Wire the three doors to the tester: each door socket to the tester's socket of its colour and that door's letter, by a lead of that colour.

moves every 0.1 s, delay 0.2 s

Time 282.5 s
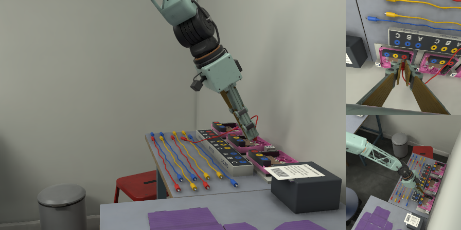C512 R554566505550586509482500598010e437415451

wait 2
R500504500
R500508500
R500513501
R500514501501500500500
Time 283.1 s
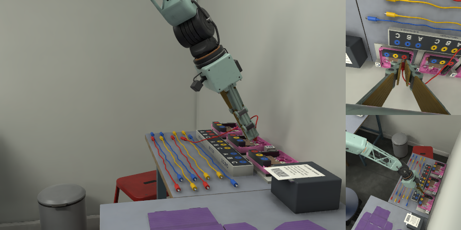C512 R554566505549587508482501598010e437415451

R500513500
R500511499
R500509500
R500510500
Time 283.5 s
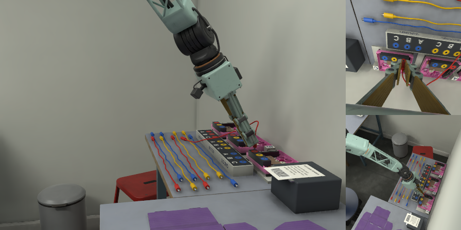C512 R554572506549587509482500598010e439418453

R500510500
R500510500
hold
R500506500
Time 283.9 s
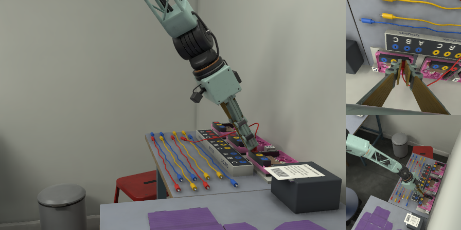C512 R554574506550586509482500598010e440419453

hold
hold
R500502500
R500499500
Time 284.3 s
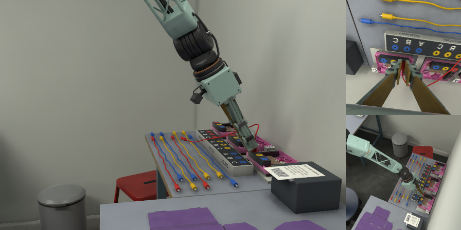C512 R554574506550586510482499598010e440419453

R500498500
hold
hold
R500498500499500500515
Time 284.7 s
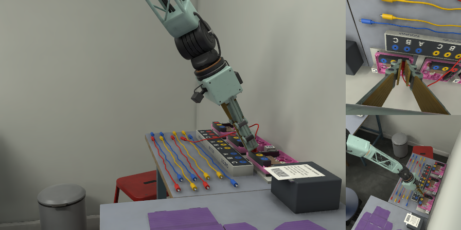C512 R554574506549587509482499598010e440419453

R500498500500500500510
hold
hold
hold
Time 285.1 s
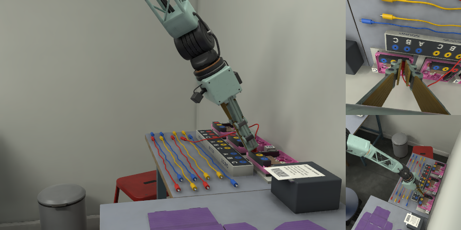C512 R554574506549587508482501598011e440419453

hold
R499498499
R497495499
R493490500500501501500
R487485502500502503500
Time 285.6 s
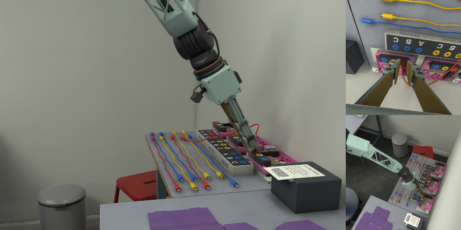C512 R554574506550586509482500598021e440418453

R480482505499504507500
R472483509498506511500
R466487515497509516500
R459489521498512522500
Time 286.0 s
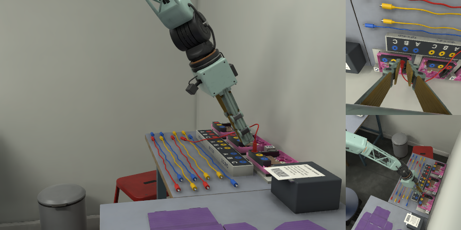C512 R549568506547588508485499599021e436414452

R454492527499514527500
R456496530500515529500
R461498534502517530500
R470502538504518529500
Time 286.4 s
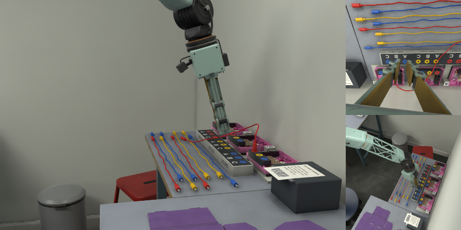C512 R533563514523597500501500600021e433415457

R479504541506519528500
R486507543509520527500
R490509544511521526500
R492509543513522525500
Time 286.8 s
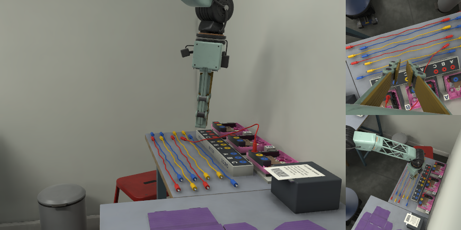C512 R520562529487599503526501597021e443430464

R492510543514522524500
R491510542517522523500
R491512542519523521500
R492515540520523519500
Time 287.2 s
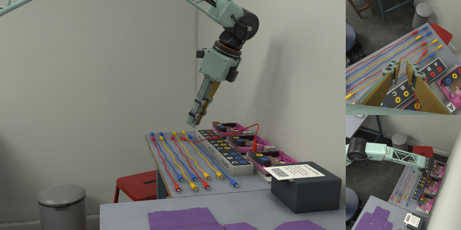C512 R516566546460589524553502585021e457449467

R492519539520522517500
R493522535519521514500
R495522529517518511500
R497517520512514508500
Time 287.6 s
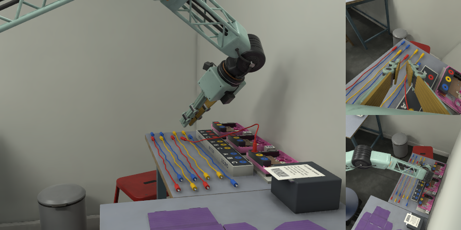C512 R512571564451568555576501566021e464458464

R499512512508509504500
R500505505
R500503502502502500500
hold
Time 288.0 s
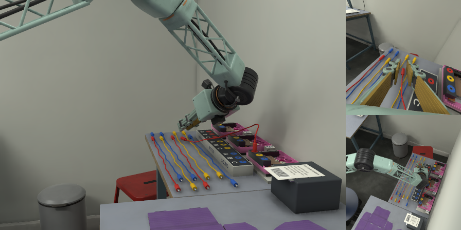C512 R510578573457551574586501550021e467462464

hold
hold
R501506500
R501512500
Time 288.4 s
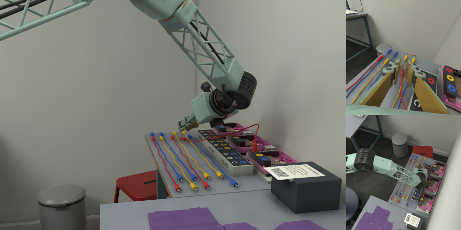C512 R510579573458550576587500549021e467462464

R501518500
R501518500
R501515500500500500500
R500510500
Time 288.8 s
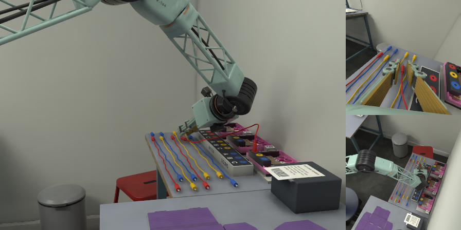C512 R511584573458550575587500549021e468465464

R500505500
hold
hold
R500502501499500500480
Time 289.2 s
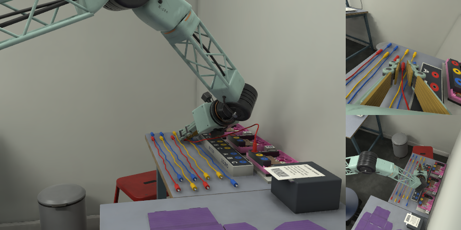C512 R511587573457550576587500549021e469469465

hold
hold
hold
hold
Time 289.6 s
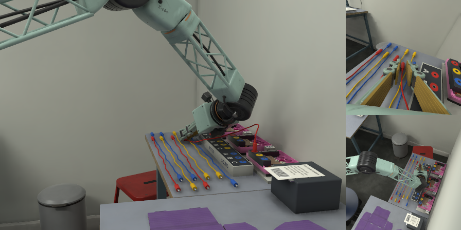C512 R511587573458550576587500549013e469469465

hold
hold
hold
R499498499
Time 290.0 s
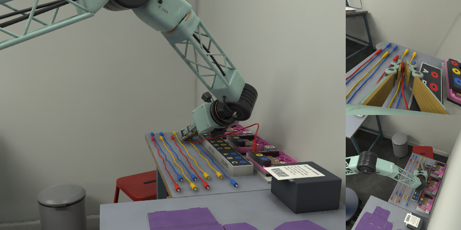C512 R511587573458550576587499549010e469469465

R499493499
R499483498496497499500
R499473498493494496500
R497465498488489492500
R496461499484486488500
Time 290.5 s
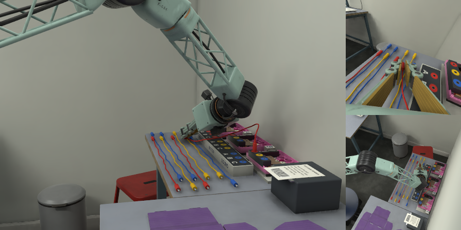C512 R511585573457551575587500550010e468466464

R495461498480483485500
R494462498479481482500
R496467497479479479500
R500473497480479478500
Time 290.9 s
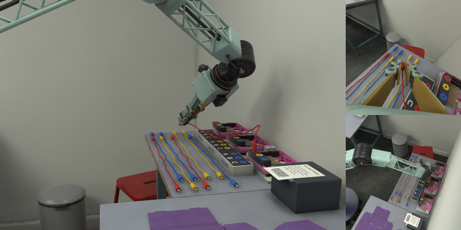C512 R510570572454570555577499564010e460456469

R506482496482479477500
R510489495485478477500
R512493494487478476500
R513495493488478474500
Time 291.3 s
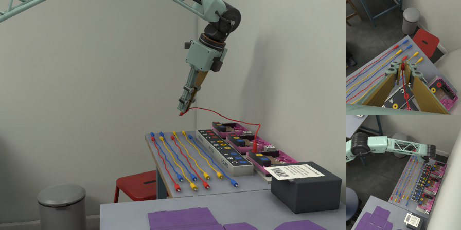C512 R510559570467592522555499584010e449450480

R514496492490478472500
R515497491492478471500
R518498490495479471500
R521501489497479471500
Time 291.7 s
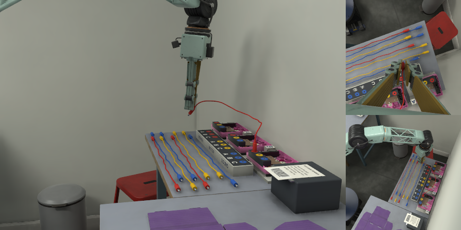C512 R515557568495600502526500597010e437443486

R524506489499480473500
R525514491501482476500
R523522493502487481500
R517526496502491487500
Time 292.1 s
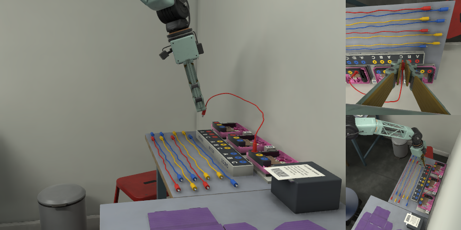C512 R523558563532595501497500600010e424428484

R509523498501495493500
R504518499
R501510499
R500504500
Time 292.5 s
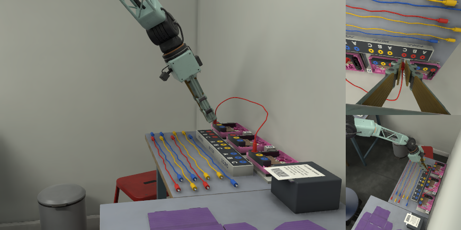C512 R531567561549587509483500598010e424426483

hold
hold
hold
hold
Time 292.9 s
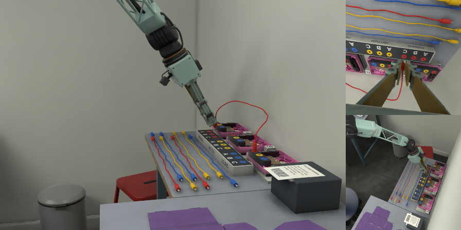C512 R531569561549587509482500598010e424427483

hold
R500505500
R500509500
R500514500500500499500
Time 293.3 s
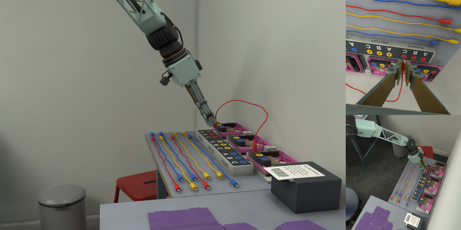C512 R531570561549587509482500598010e424427483

R500515500
R500513500
R500511500
R499509500
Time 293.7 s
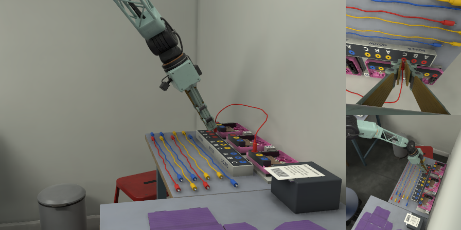C512 R531575561550586509482500598010e425430485

R500511500
R500511499
R500511499
R500509499500500501500
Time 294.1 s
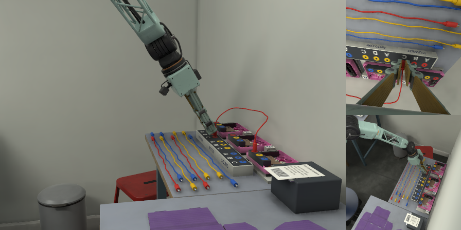C512 R531577561550586509482500598010e426431486

R500507499
hold
hold
hold
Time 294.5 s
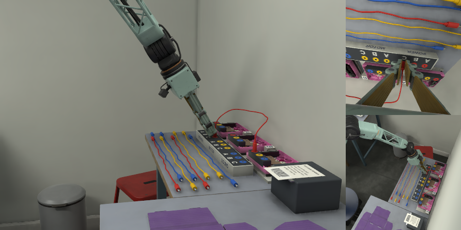C512 R531579561551585510482500598010e426431486

hold
R500503500
R500499499
R500499499
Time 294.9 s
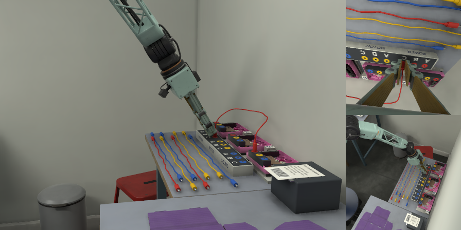C512 R531579561551585509482500598010e426431486

hold
hold
R500499500499500501515
R500499500500500501510
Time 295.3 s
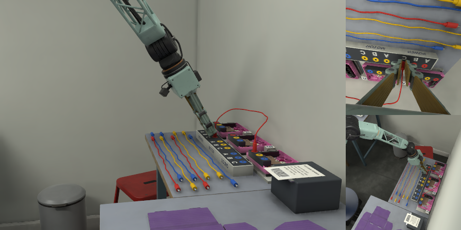C512 R531579561550586510482499598010e426431486

hold
hold
R499498500
R497495499
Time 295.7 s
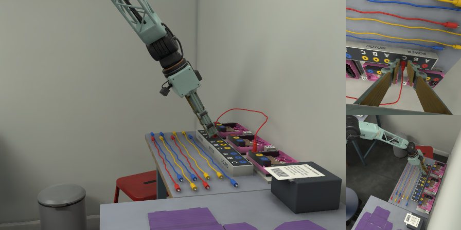C512 R531578561549587509482500598023e427431486

R494490497500499500500
R491485495499498502500
R489482490498496505500
R488483485498494509500
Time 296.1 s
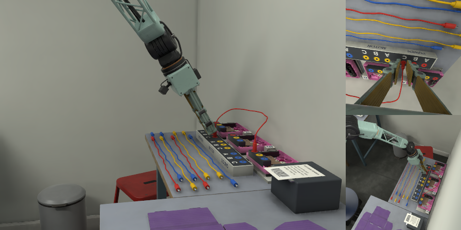C512 R530576561549586509482500598020e425430485

R489486481497492513500
R490488479496490515500
R490492479494489517500
R490494477494488518500
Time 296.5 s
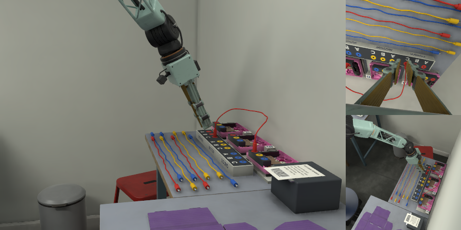C512 R525570555540591510474501597020e424423478

R490494474492485521500
R491493468489482523500
R493496466487480523500
R496499464486478522500
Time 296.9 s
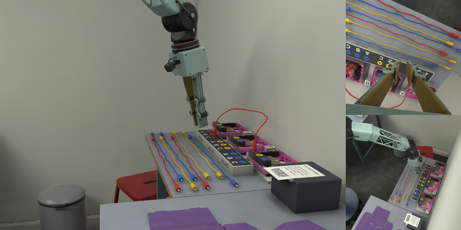C512 R521566545517598507457501590020e430423472

R500502463485477520500
R502504463483477518500
R503505463481476516500
R503506464480476514500
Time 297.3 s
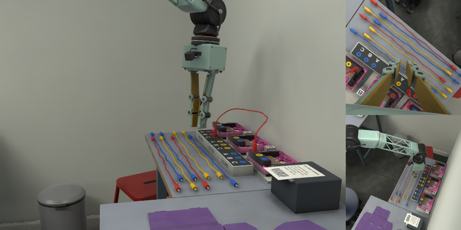C512 R519565531489599490432500573020e442435472

R502507465479476512500
R501506465478476510500
R500506465477476507500
R500508466476475506500
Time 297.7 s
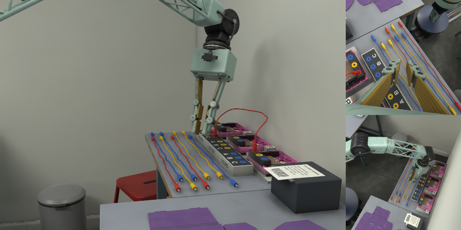C512 R520567516479590462412499547020e450452479

R500511467476475504500
R501516467476475502500
R501518469478476499500
R502520474481479498500
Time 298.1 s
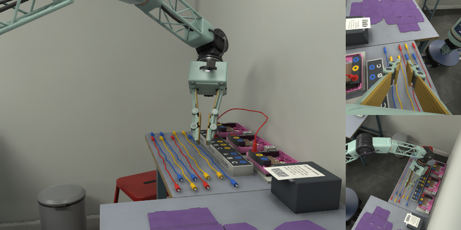C512 R520570502489573433401499515020e448460487

R501517482486484498500
R501513488491489499500
R500506494495494499500
hold
